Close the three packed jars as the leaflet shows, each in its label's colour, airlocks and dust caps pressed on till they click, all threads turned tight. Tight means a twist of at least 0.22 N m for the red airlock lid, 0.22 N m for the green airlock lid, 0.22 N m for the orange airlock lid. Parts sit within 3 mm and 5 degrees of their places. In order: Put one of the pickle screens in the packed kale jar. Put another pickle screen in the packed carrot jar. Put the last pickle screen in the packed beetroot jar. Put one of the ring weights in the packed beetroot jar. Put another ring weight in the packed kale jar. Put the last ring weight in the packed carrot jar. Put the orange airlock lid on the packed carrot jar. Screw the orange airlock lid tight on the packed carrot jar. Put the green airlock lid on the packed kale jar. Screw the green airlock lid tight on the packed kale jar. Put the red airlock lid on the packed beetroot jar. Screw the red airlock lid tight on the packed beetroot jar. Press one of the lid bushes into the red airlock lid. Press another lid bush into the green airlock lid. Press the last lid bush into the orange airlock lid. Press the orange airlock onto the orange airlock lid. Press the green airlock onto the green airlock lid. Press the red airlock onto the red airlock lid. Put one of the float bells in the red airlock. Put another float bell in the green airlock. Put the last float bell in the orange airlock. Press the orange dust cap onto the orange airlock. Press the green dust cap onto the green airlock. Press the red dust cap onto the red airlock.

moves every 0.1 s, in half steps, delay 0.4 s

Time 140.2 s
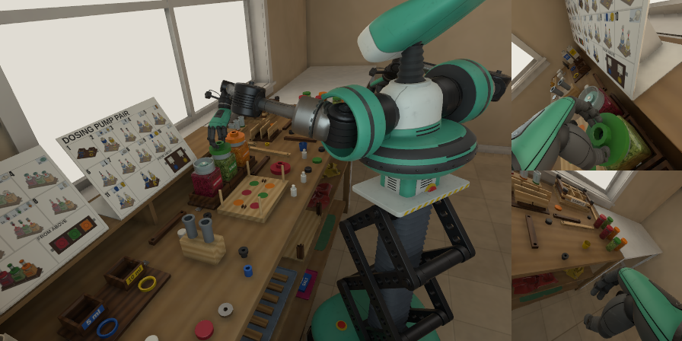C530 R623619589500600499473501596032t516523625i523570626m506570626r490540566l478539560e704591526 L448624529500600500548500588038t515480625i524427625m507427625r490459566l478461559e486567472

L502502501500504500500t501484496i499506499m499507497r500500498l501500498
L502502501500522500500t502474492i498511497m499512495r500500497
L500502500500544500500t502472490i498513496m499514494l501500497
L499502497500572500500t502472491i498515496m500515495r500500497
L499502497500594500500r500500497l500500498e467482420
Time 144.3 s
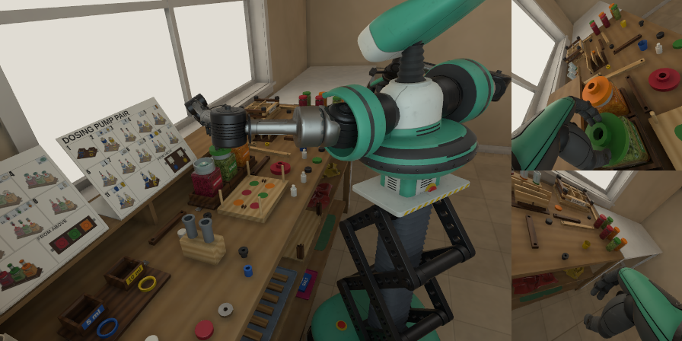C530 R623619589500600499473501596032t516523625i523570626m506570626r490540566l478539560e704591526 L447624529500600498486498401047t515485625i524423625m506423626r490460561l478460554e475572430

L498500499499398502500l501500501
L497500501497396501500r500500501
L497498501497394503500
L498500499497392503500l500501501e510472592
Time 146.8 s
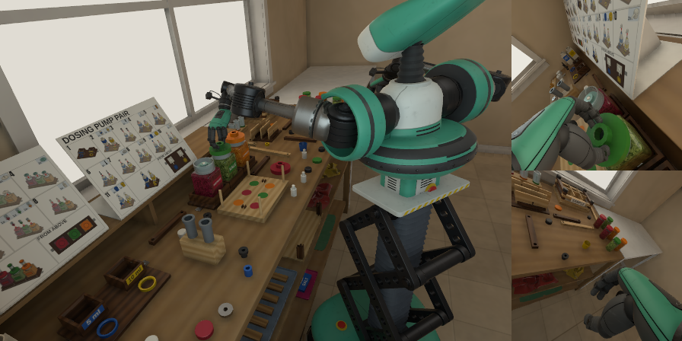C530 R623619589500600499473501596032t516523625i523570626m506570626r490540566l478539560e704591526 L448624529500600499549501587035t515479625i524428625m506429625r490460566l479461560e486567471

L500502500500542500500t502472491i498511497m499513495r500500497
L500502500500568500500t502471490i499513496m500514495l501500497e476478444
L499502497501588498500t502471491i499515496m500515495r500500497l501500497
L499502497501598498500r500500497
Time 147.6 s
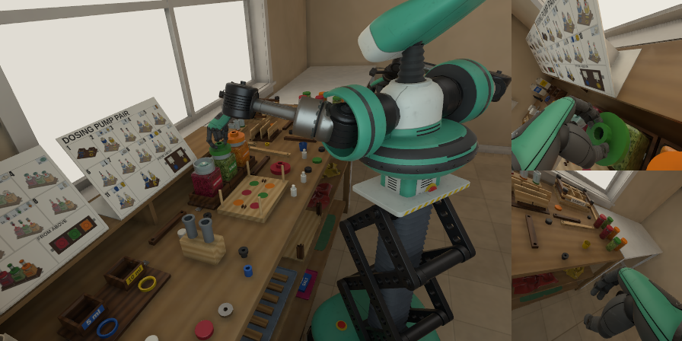C530 R624619589500600499473501596032t516523625i523570626m506570626r490540566l478539560e704591526 L448625529500600500587500549030t516476624i524430625m506432625r490460562l479461556e481564460

L502504501503600499500
L502504501501600498500e499522432
L504504501501600498500r500499499l500499499
L504502501501598496500
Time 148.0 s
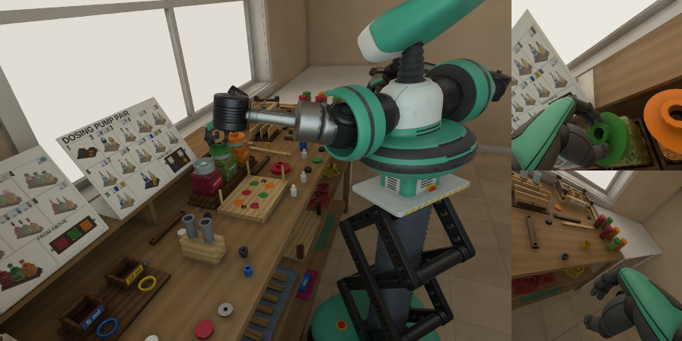C530 R623619589500600499473500596032t516523625i523570626m506570626r490540566l478539560e704591526 L447625529500600499598500479029t516476624i524431625m506432625r490460559l479461554e476565441

L502502501501594496500
L502502501501590496500r499499499l500499499
L502502501501588498500
L504502501501590498500
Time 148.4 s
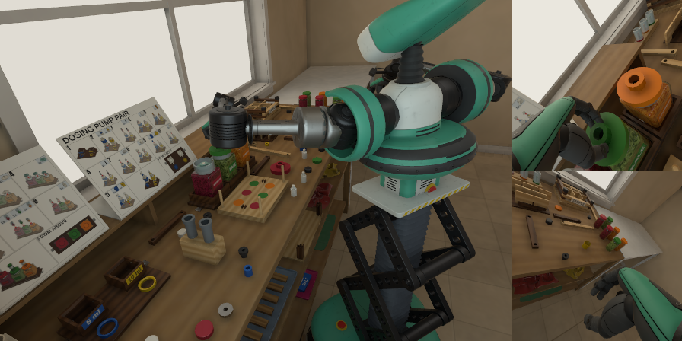C530 R623619589500600499473501596032t516523625i523570626m506570626r490540566l478539560e704591526 L447625529499600499560500420030t514475624i524431625m506431625r490459557l478459552e475570426

L504502499501596498500t498471490m500513495r500499499e495496561
L504500499501592496500
L506500500499574496500t492473490i498516495
L509500499499548497500t490473490m501511495
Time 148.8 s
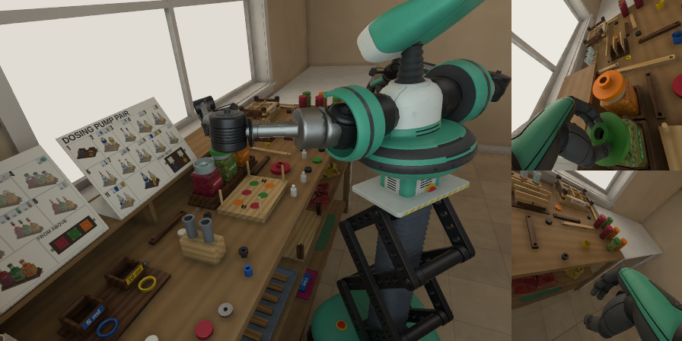C530 R623619589500600499473500596032t516523625i523570626m506570626r490540566l478539560e704591526 L447625529499600499500499400029t519476625i524430625m506433625r490458556l478458551e475572426

L509498497499524497500t486473491i498517495m501510496r500499500
L510498495499510497500t483473490m502509496
hold
Lt481474490
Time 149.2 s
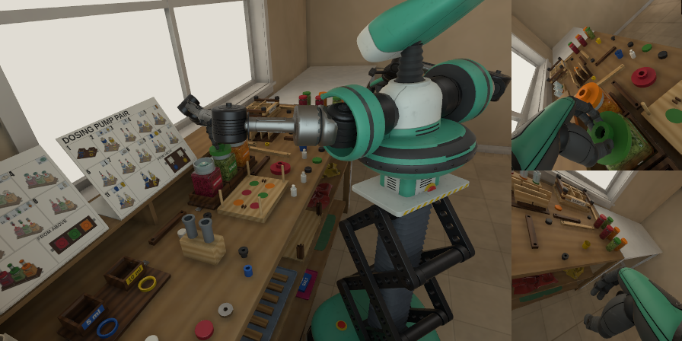C530 R623619589500600499473501596032t516523625i523570626m506570626r490540566l478539560e704591526 L446625529499600501447500415027t526474624i524430625m504435625r490457556l478458551e475572439

L507498498t491487497i500509498m501505498
L504498499t501500500i500501500m499500500
L502496501t501501500i500499500m500499500
Lt500501500i500499500m500498500
Lt499502500i500498500m500497500
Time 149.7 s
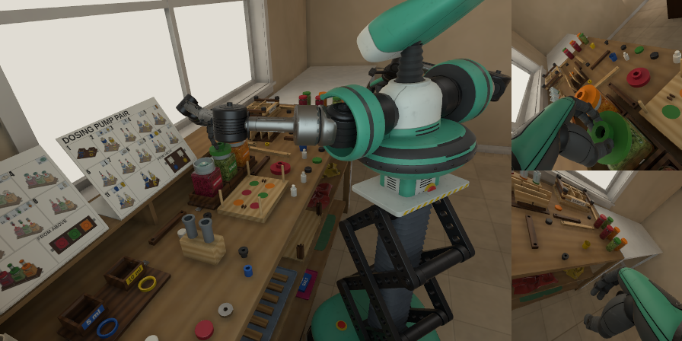C530 R623619589500600499473501596032t516523625i523570626m506570626r490540566l478539560e704591526 L446625529499600501443500418027t526474624i523429625m504435625r490457556l478458551e475573441

Lt499502500i500497500m500497500
Lt494508500i500493500m501489500r500502503l501502502
Lt491507500i500495500m502490500r500501503l500501502
L500500500t491505500i500499499r500502506l501502506
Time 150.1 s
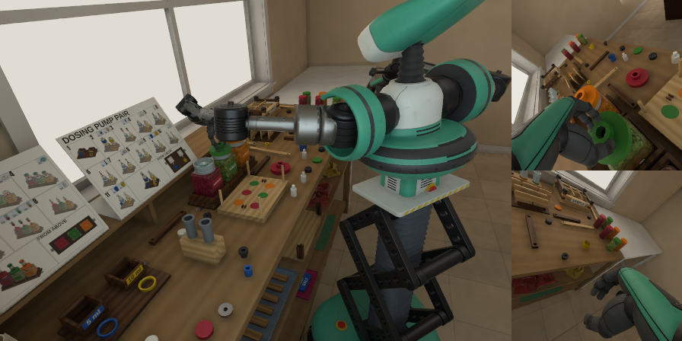C530 R623619589500600499473501596032t516523625i523570626m506570626r490540566l478539560e704591526 L446625529500600500441500419030t528476624i523427626m503434625r490457556l478458551e475573443

Lt493502500m502498500l500500504
L500490500t496505500i500497500m501495500l500501502
L500472500t498508500i500492500m501493500r500500502l500500502
L518462504500496500500t499507500r500500502
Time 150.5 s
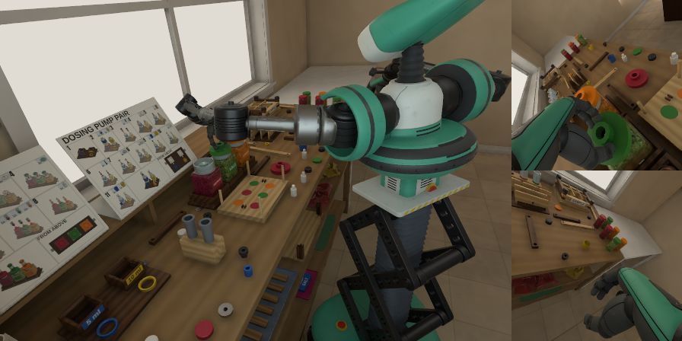C530 R623619589500600499473501596032t516523625i523570626m506570626r490540566l478539560e704591526 L446625529500600500441500419044t523482624i523421626m504425625r490458558l478459552e475573443

L551464512500488500500i500496500r500500502
Re500502500 L580480519498480499500r500500502l500500502e498484455
L598496523498474499500
L606510524500468500500
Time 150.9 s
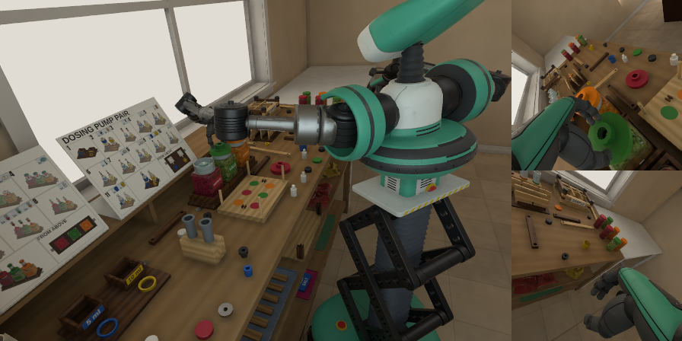C530 R623619589500600499473501596032t516523625i523570626m506570626r490540566l478539560e704591526 L446623529500600500441500419053t516487624i523419625m506419625r490459563l478460556e475572443

L607518526500464500500r500501501l501501501
L605520526500462500500
L603522525500462500500e502488501
L601528524501464498500e503482511
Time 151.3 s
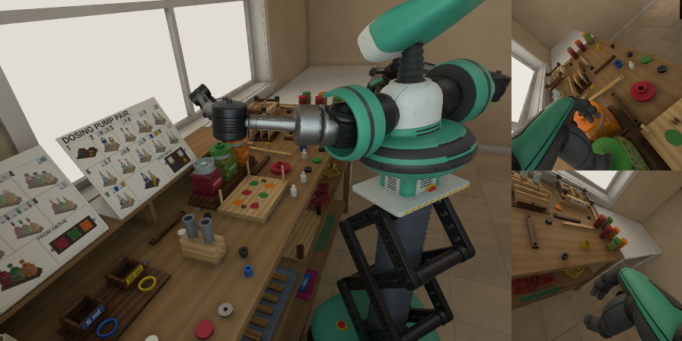C530 R623619589500600499473501596032t516523625i523570626m506570626r490540566l478539560e704591526 L460618533500600499452499412061t515491624i523415625m506416625r490459565l478460559e475569436

L600538524501464498500e503480528
L590552521500464500500
L578566519500468500500
L561580513500474500500
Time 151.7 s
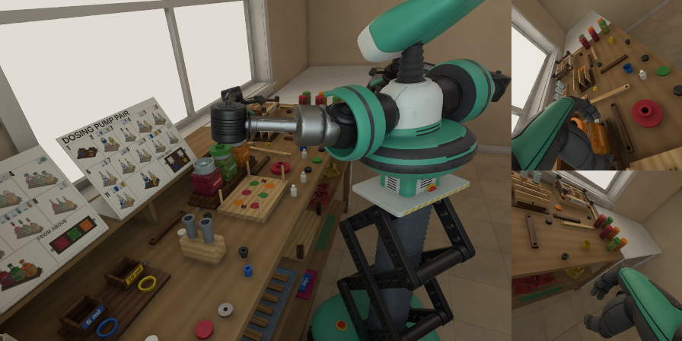C530 R623619589500600499473501596032t516523625i523570626m506570626r490540566l478539560e704591526 L482622539499600499477499403061t515491624i523415625m506416625r490460566l479461560e475568432

L541584509501482498500
L523574505501490498500
L510560501e503516524
L504540499e503508518
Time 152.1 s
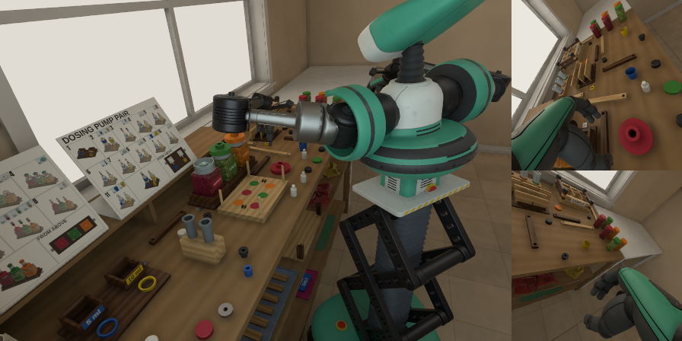C530 R623619589500600499473500596032t516523625i523570626m506570626r490540566l478539560e704591526 L501633544500600499501499400061t515491624i523415625m506416625r490460566l479461560e476565440

L501518498
L500504500
hold
hold
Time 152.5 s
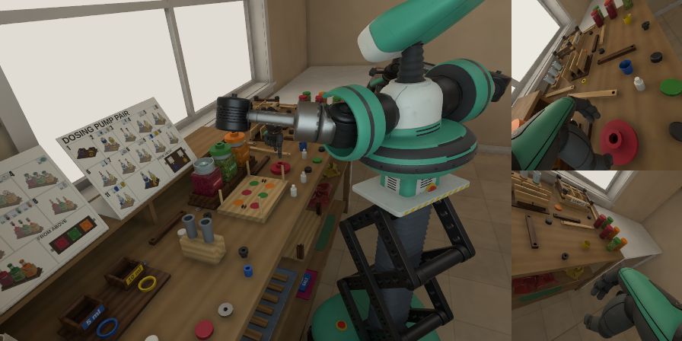C530 R623619589500600499473501596032t516523625i523570626m506570626r490540566l478539560e704591526 L508648545501600499509499400061t515491624i523415625m506416625r490460566l479461560e477569448

hold
L498500499
hold
L498500499
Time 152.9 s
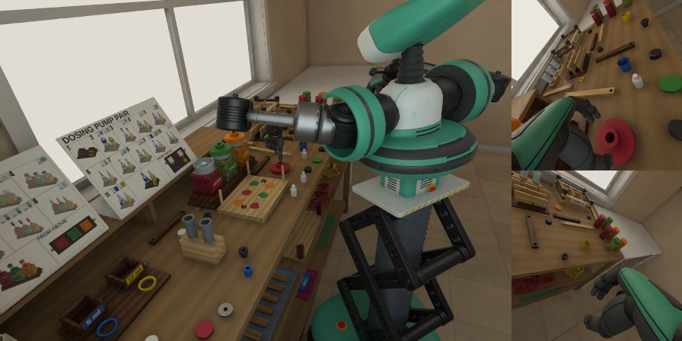C530 R623619589500600499473500596032t516523625i523570626m506570626r490540566l478539560e704592526 L508651545501600499509499400061t515491624i523415625m506416625r490460566l479461560e477570449

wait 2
L502514501501500503500t500496500i500503500m500503500
L504528501t500494500i500505500m500505500
L504540501i500505500
L501542503t500495500i500505500m500505500e499534508
L500536500t500496500i500505500m500504500e500534506
L499526497t500496500i500505500m500504500
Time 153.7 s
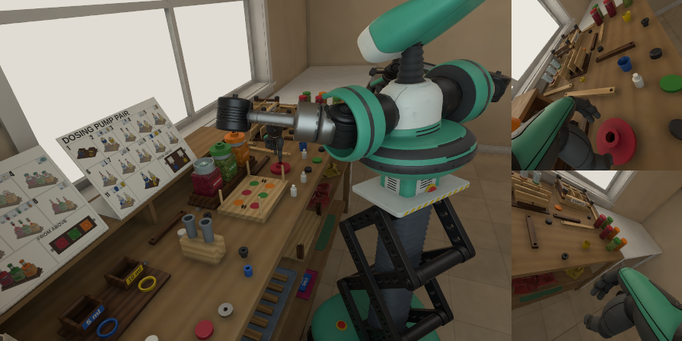C530 R623619589500600499473501596032t516523625i523570626m506570626r490540566l478539560e704592526 L507652545500600500509500400060t515491624i523415625m506416625r490460566l479461560e477570449

L500512500t499496500i500505500m500504500
Lt499496500i500505500m500504500
Lt500496500i500505500m500504500
L501500498t500496500i500504500m500504500
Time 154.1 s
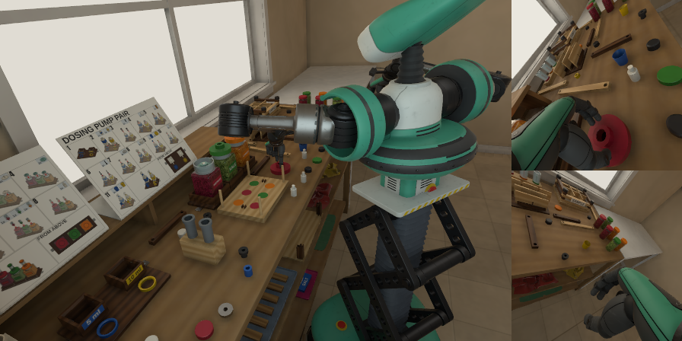C530 R623619589500600499473501596032t516523625i523570626m506570626r490540566l478539560e704591526 L508660545500600499509500400047t516484624i523422625m506422625r490460566l479461560e477576451

Lt500496500i500504500m500504500
Lt500496500i501500500m500504500
Lt501500500m500499500
Lt501492498i499504499m500503499r500500499l500499499
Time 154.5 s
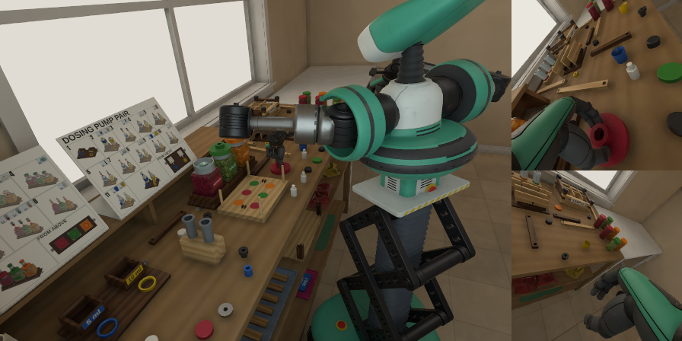C530 R623619589500600499473501596032t516523625i523570626m506570626r490540566l478539560e704591526 L508662546500600500509500400037t515480624i523428625m506427625r490460566l479461560e477577452

L500496500500498500500t501483496i499509498m500507498r500500497l500500497
L500480500500496500500t502477494i498512498m500511497l501500497
L500460500500490500500t501479494i499511497r500500497l501500497
L498432499500476500500t502478494i498512497m499511496r500500497l501499497
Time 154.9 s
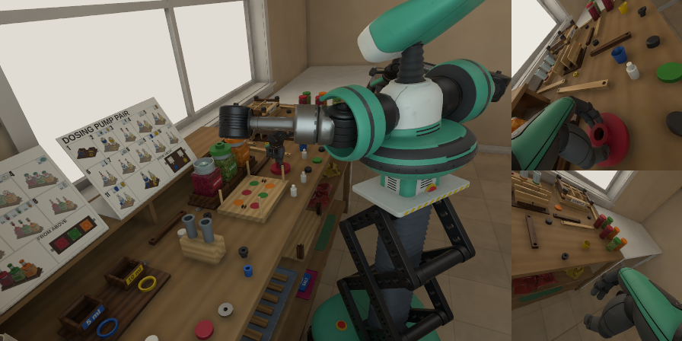C530 R623619589500600499473501596032t516523625i523570626m506570626r490540566l478539560e704591526 L508662545500600500509500400034t515479625i524429625m506429625r490460566l479461560e477577451

L498412499500462500500r500500497
L496400494499450502500r500500497l500500498e503462499
L491398489499442502500r500500497l500500498e506458502
L485404482499436502500e505464504
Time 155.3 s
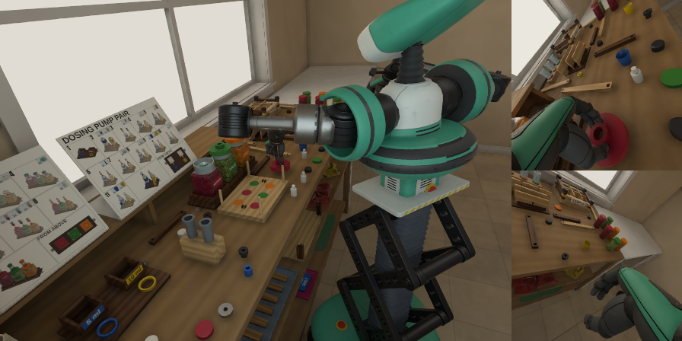C530 R623619589500600499473501596032t516523625i523570626m506570626r490540566l478539560e704591526 L508656545500600500515500401030t515476624i524431625m507430625r490460563l479461556e476575450

L477414474498436499500r500499498l500499498e509464505
L471428465497436501500
L465440459497436501500
L460446455499436502500t501478494r499499499l500499499
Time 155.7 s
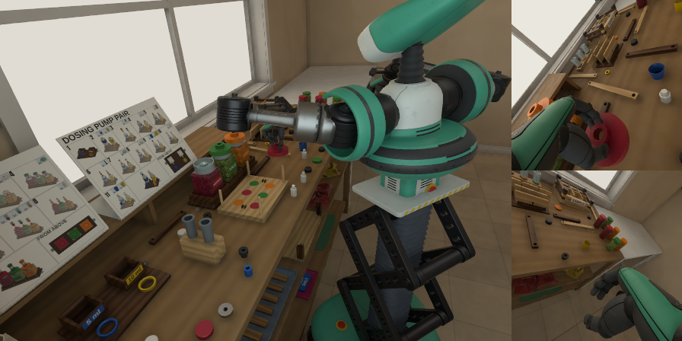C530 R623619589500600499473501596032t516523625i523570626m506570626r490540566l478539560e704591526 L506634543500600501555501416030t515476624i523431625m506431625r490460559l479460553e477567449

L456458448497436501500
L453468445497434501500
L451474444497434501500t502478494i499511497r500499499e499492489
L448478445500436500500e499490483
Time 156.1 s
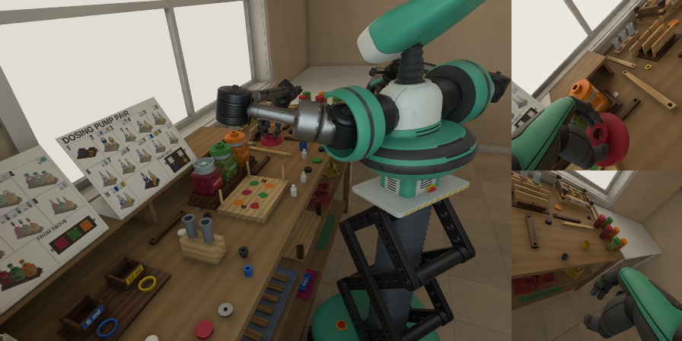C530 R623619589500600499473500596032t516523625i523570626m506570626r490540566l478539560e704592526 L500621536500600501583500444030t515476624i523431625m506431625r491459558l479459552e478563448

L446480447500436500500
L441484447497434501500
L436486450497434501500e500494487
L429488454497436501500e500490485
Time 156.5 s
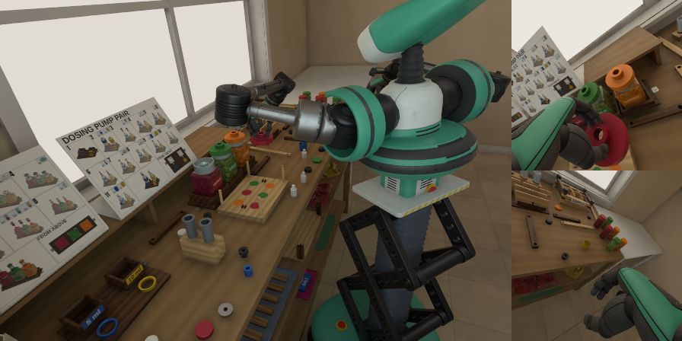C530 R623619589500600499473501596032t516523625i523570626m506570626r490540566l478539560e704592526 L490615525500600500599500487030t514476624i524431625m506431625r490458557l478459551e477562445

L422488456498436499500e500494487
L414490460500436500500e502492494
L406494465499436502500e504484499
L398496471499442502500e504490508
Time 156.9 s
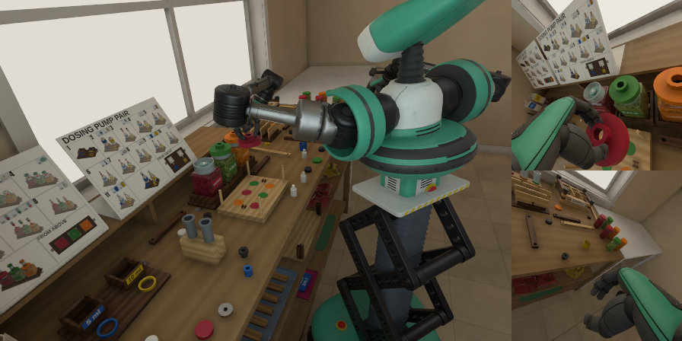C530 R623619589500600499473501596032t516523625i523570626m506570626r490540566l478539560e704591526 L478612514500600501594500533030t514476624i524431625m506431625r490458556l478459551e477561442

L397498475499450502500e502496513
L402500477500468500500e501500511
L414500481500484500500
L432500484
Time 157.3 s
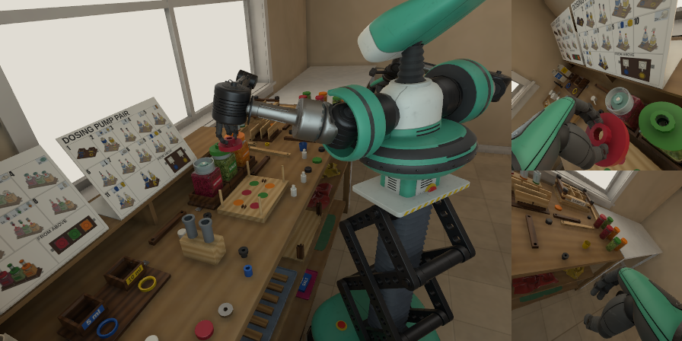C530 R623619589500600499473501596032t516523625i523570626m506570626r490540566l478539560e704591526 L459610506500600500570500571030t514476624i524431625m506431625r490458556l478459551e477559439

L449500488
L471498493
hold
hold
